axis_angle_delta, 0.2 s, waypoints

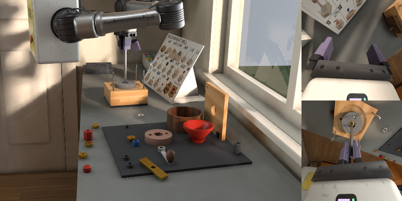R 306 -60 256, 0 0 -100, 43 -90 0, 10. L 432 243 181, 27 -42 -87, -84 -55 0, 94. Base. Camera -217 -1768 563, 34 89 -30, 94 -35 2

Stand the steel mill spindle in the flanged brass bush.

right position: 0.0 0.0 -2.1; gripper: 0.0
left position: -0.1 0.0 0.1
base: 0.0 0.0 0.0
